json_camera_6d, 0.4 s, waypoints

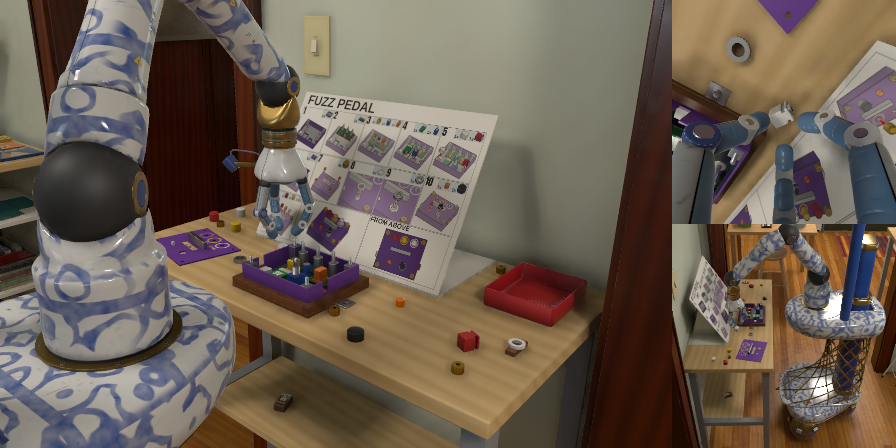R -96 6 1109, 0 94 33, 63 -26 73, 30, tips 0 -23 147, 20 11 146, -20 12 147. Base. Camera 432, 0 -94 -34
{"arm": {"position": [-0.096, 0.006, 1.109], "rotation": [-0.778, -0.206, 0.594, 0.628, -0.259, 0.734], "gripper": 0.030, "thumb": [0.000, -0.023, 0.147], "index": [0.020, 0.011, 0.146], "middle": [-0.020, 0.012, 0.147]}, "base": [0.000, 0.000, 0.000]}

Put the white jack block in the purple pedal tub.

{"arm": {"position": [-0.096, 0.035, 1.119], "rotation": [-0.774, -0.213, 0.596, 0.633, -0.265, 0.728], "gripper": 0.029, "thumb": [0.000, -0.023, 0.147], "index": [0.020, 0.011, 0.146], "middle": [-0.020, 0.012, 0.146]}, "base": [0.000, 0.000, 0.000]}
